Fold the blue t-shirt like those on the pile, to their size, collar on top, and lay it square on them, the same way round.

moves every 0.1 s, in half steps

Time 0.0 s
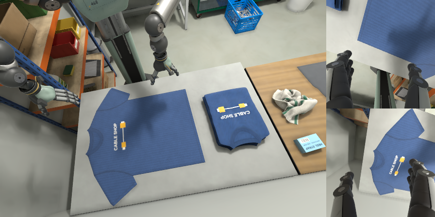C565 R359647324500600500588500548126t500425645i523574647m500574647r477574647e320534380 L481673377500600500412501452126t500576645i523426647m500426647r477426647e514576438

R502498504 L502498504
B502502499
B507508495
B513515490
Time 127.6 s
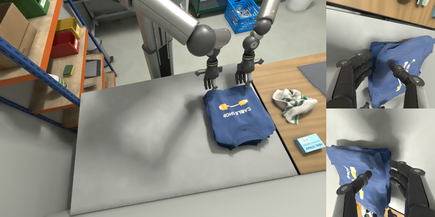C565 R550701371508589455485545588040t500470645i523528647m500528647r477528647e518593353 L599702379508589455515455412039t500529645i523472647m500472647r477472647e622592467

R494484515510500501500e500480487 L494484515510500501500
R494478515511500503500e505466488 L494476515512500500500e507478487
R493470513511500503500e506458485 L495470516512500500500
R493464513512500500500e501456481 L496464514513500502500
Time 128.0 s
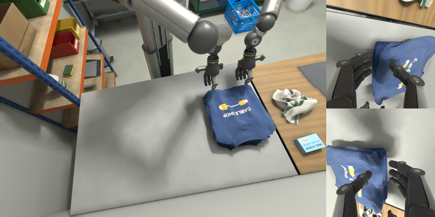C565 R549697375506592463484538591040t500470645i523528647m500528647r477528647e518587350 L598697383507592462516462409039t500529645i523472647m500472647r477472647e623588466

R494460510512500500500e498454480 L497460511513500502500
R494460506510500501500e501450486 L497458506510500501500
R494460501508500502500e498454483 L499460503509500500500
R495460496508500502500 L501460497507500501500
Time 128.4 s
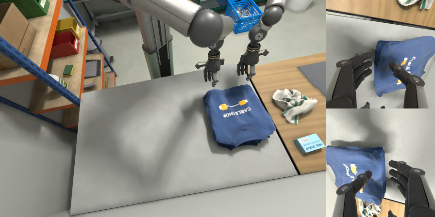C565 R549688376506595470484531594040t500470645i523528647m500528647r477528647e518577346 L598688385506595470516469406039t500529645i523472647m500472647r477472647e624582465

R497460490505500502500 L500458491507500501500
R498458483505500502500e487458480 L501458486507500501500
R497458479e489446481 L503458480505500502500
R497456474504500500500e486446478 L504456475505500502500
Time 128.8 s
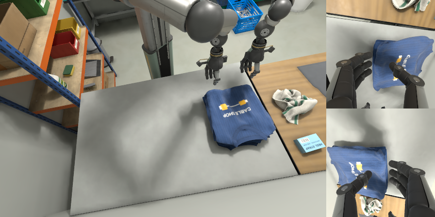C565 R549679373505596474483527595040t500470645i523528647m500528647r477528647e515567342 L599679382505596474517473405039t500529645i523472647m500472647r477472647e624577461

R497458474505502502500 L505456477
R498456471 L505456472504500500500
R497460470504500500500 L506458469
R496462468 L506460469504500500500
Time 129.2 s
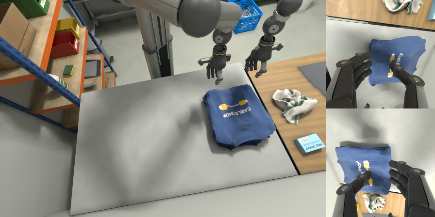C565 R549670367504597477484523596040t500470645i523528647m500528647r477528647e510559336 L602670376504597477517476404039t500529645i523472647m500472647r477472647e624572455

R497464470503500501500 L505462472
R498466471504500503500 L506464474504500500500
R498466471505500502500 L506468474505500502500
R496468472504500500500 L506470474
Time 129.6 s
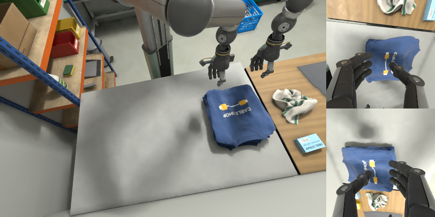C565 R549664361503598480483521596040t500470645i523528647m500528647r477528647e503553331 L603664370504598480517479404039t500529645i523472647m500472647r477472647e622568449

R496472472504500500500 L506470474504500500500
R496474472 L506472474504500500500
R496476472503500501500 L506474474503500501500e488482470
R499478473503500501500 L505476477503500501500e488480470
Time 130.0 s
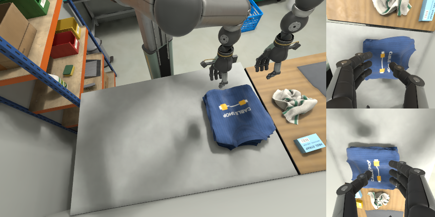C565 R549657354503598483483517597040t500470645i523528647m500528647r477528647e497549328 L605657363503598483517483403039t500529645i523472647m500472647r477472647e620564444

R500478475503500501500 L505478477504500500500
R496482477503500501500 L505482479
R496482477503500501500 L505482479502500499500
R497484479503500501500 L503482480503500501500
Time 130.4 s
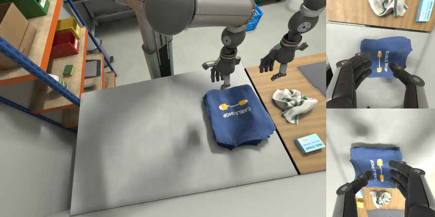C565 R549654349503599485483515597040t500470645i523528647m500528647r477528647e492546325 L607654359503599485517485403039t500529645i523472647m500472647r477472647e618561438

R498486483 L503486485
R498490492502502499500 L502492492
hold
R499498503500500500500
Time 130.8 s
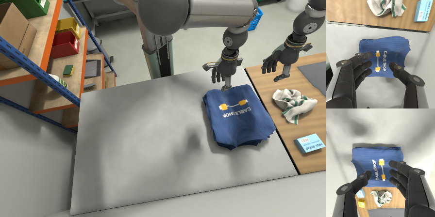C565 R549651346503599487484514598040t500470645i523528647m500528647r477528647e490545324 L608651356502599486517486402039t500529645i523472647m500472647r477472647e616560436

hold
R498500501
hold
hold
R498500501
